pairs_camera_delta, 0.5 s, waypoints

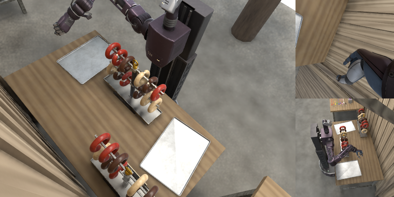R -457 -353 1064, -84 -1 54, -18 94 -27, 22, tips 13 15 104, 13 63 105, 5 36 62, -9 34 55, -18 33 50. Base. Camera 1158, 12 -50 -86

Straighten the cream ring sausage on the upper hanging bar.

position x=+30 y=+61 z=+13 rotation rx=-23.5 ry=+18.7 rz=-16.3 grip=-1 thumb thumb_x=+0 thumb_y=-1 thumb_z=+0 index index_x=+0 index_y=+1 index_z=+0 middle middle_x=+0 middle_y=+0 middle_z=+0 ring ring_x=+0 ring_y=+0 ring_z=+0 little little_x=+0 little_y=+0 little_z=+0 | base forward=+0 left=+0 turn_left=+0.0
